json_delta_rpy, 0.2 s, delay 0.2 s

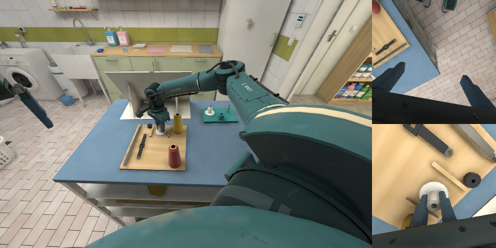R 537 -309 33, 0 -1 -100, 100 8 0, 22. L 460 69 318, 0 0 -100, 0 100 0, 110. Base. Head -44 42. Camera 90 -58 509, 54 -52 -67, -69 -72 0

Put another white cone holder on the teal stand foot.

{"right": {"position": {"x": -2.4, "y": -5.6, "z": 42.0}, "rotation": {"roll": 0.0, "pitch": -0.1, "yaw": -2.2}, "grip": 0.00}}
